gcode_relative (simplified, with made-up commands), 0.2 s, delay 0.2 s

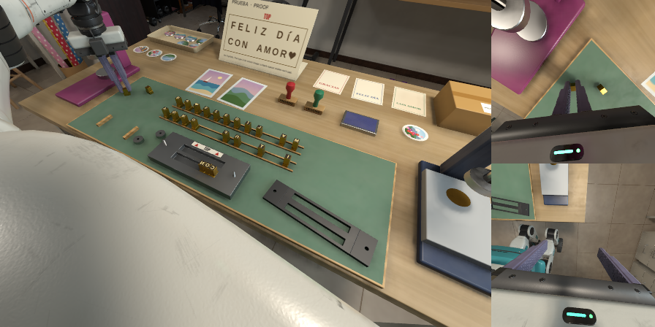R 270 -336 1039, 0 0 -100, 0 -100 0, 128. L 395 725 794, 0 0 -100, 83 -56 0, 13. Base. Head 35 53. Camera 131 43 1175, 49 35 -80, 58 -82 0

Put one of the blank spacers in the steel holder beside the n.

T2 G91 G1 X0.8 Y0.6 Z8.8 A0.0 B0.0 C0.0 S7.1
